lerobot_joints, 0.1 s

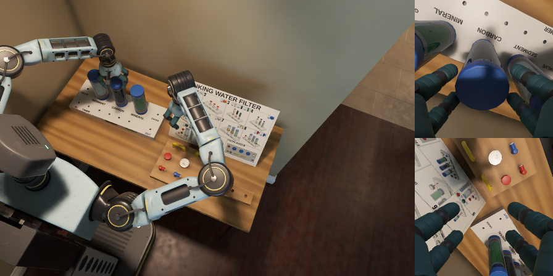R joints 118 55 -103 103 -73 96 79, 461 -244 311, 0 0 -100, -85 52 -1, 51, tips 19 -34 131, 19 33 131, -19 34 131, -19 -33 131. L joints 113 14 -127 70 -57 72 156, 561 101 197, 0 0 -100, -40 92 0, 56, tips 19 36 131, 19 -36 131, -19 -35 131, -19 36 131. Torso joints 681. Base. Camera -35 -456 1322, 41 9 -91, 36 -93 8
{"right_j1.pos": 118.3, "right_j2.pos": 55.0, "right_j3.pos": -103.0, "right_j4.pos": 103.0, "right_j5.pos": -72.6, "right_j6.pos": 96.5, "right_j7.pos": 78.7, "right_grip.pos": 46, "right_thumb_x.pos": 18.6, "right_thumb_y.pos": -33.8, "right_thumb_z.pos": 130.8, "right_index_x.pos": 18.6, "right_index_y.pos": 33.5, "right_index_z.pos": 130.7, "right_middle_x.pos": -18.6, "right_middle_y.pos": 33.8, "right_middle_z.pos": 130.6, "right_ring_x.pos": -18.6, "right_ring_y.pos": -33.4, "right_ring_z.pos": 131.1, "left_j1.pos": 112.9, "left_j2.pos": 14.3, "left_j3.pos": -126.7, "left_j4.pos": 69.6, "left_j5.pos": -57.0, "left_j6.pos": 71.9, "left_j7.pos": 156.1, "left_grip.pos": 50, "left_thumb_x.pos": 18.9, "left_thumb_y.pos": 36.2, "left_thumb_z.pos": 130.8, "left_index_x.pos": 18.6, "left_index_y.pos": -36.0, "left_index_z.pos": 131.0, "left_middle_x.pos": -18.6, "left_middle_y.pos": -35.3, "left_middle_z.pos": 131.1, "left_ring_x.pos": -18.6, "left_ring_y.pos": 35.7, "left_ring_z.pos": 130.8, "t1.pos": 681.5, "forward.pos": 0.0, "left.pos": 0.0, "turn_left.pos": 0.0}

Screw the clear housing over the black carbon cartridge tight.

{"right_j1.pos": 118.3, "right_j2.pos": 55.0, "right_j3.pos": -103.0, "right_j4.pos": 103.0, "right_j5.pos": -72.6, "right_j6.pos": 96.5, "right_j7.pos": 78.7, "right_grip.pos": 46, "right_thumb_x.pos": 18.6, "right_thumb_y.pos": -33.7, "right_thumb_z.pos": 130.8, "right_index_x.pos": 18.6, "right_index_y.pos": 34.6, "right_index_z.pos": 130.8, "right_middle_x.pos": -18.6, "right_middle_y.pos": 33.1, "right_middle_z.pos": 130.7, "right_ring_x.pos": -18.6, "right_ring_y.pos": -33.8, "right_ring_z.pos": 131.2, "left_j1.pos": 112.9, "left_j2.pos": 14.3, "left_j3.pos": -126.8, "left_j4.pos": 69.6, "left_j5.pos": -57.0, "left_j6.pos": 72.0, "left_j7.pos": 156.8, "left_grip.pos": 50, "left_thumb_x.pos": 18.9, "left_thumb_y.pos": 36.0, "left_thumb_z.pos": 130.8, "left_index_x.pos": 18.6, "left_index_y.pos": -36.0, "left_index_z.pos": 131.0, "left_middle_x.pos": -18.6, "left_middle_y.pos": -35.4, "left_middle_z.pos": 131.2, "left_ring_x.pos": -18.6, "left_ring_y.pos": 36.4, "left_ring_z.pos": 130.8, "t1.pos": 681.5, "forward.pos": 0.0, "left.pos": 0.0, "turn_left.pos": 0.0}
